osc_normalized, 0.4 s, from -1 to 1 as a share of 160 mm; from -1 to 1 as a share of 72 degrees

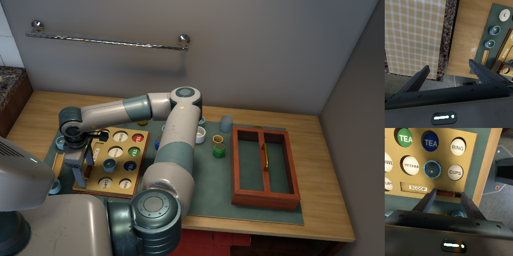R 482 -74 56, 0 0 -100, -93 35 0, 79. L 648 275 280, 0 0 -100, 0 -100 0, 128. Base. Camera -227 -185 1015, 64 -24 -73, -27 -96 8

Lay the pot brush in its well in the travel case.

[0.003, 0.008, -0.037, 0.000, 0.000, 0.000, -0.07, 0.000, 0.000, 0.000, 0.000, 0.000, 0.000, -1.00, 0.000, 0.000, 0.000]
